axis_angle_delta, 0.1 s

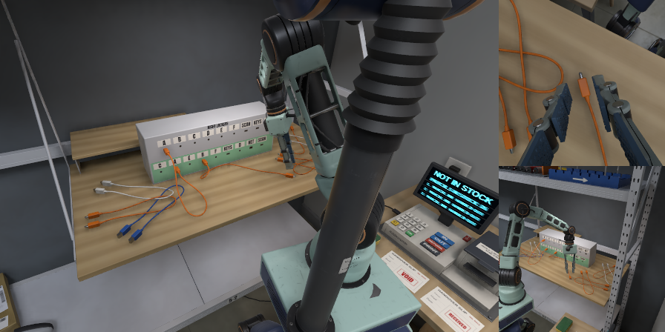R 428 -71 71, -21 -28 -94, -80 60 0, 30. Camera -280 349 583, 78 -29 -56, -33 -94 4

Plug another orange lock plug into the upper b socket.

position: 0.1 0.1 -2.5; rotation: -0.06 0.00 1.00 0.9
